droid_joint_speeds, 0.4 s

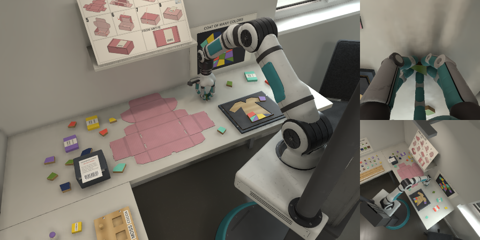R joints 17 47 83 0 50 51, 654 -186 816, 0 0 -100, 37 -93 0, 24, tips 0 -19 148, 16 -5 147, 13 17 147, -12 15 148, -20 -6 148. Torso joints 619. Base. Camera -94 657 1688, 55 -48 -68, -69 -72 -6

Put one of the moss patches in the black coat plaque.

[0.00, -0.01, -0.01, 0.00, 0.02, 0.00, 0.96, 0.000, 0.015, -0.005, -0.002, -0.001, -0.006, -0.008, -0.013, -0.006, 0.011, -0.014, -0.005, 0.017, 0.006, -0.006, 0.000, 0.000, 0.000, 0.000]
